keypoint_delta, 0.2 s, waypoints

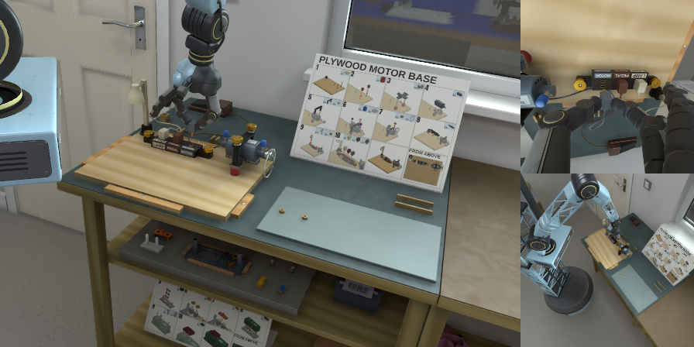R -133 512 1209, -10 97 21, -92 -18 35, 13, tips 0 -21 175, 30 99 175, 0 15 177, -30 99 175. Base. Camera 615, 4 48 88, 100 -8 0

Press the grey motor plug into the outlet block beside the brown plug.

R499517500488498504512503495t500528486i500500500m500459476r500500500 B500500500
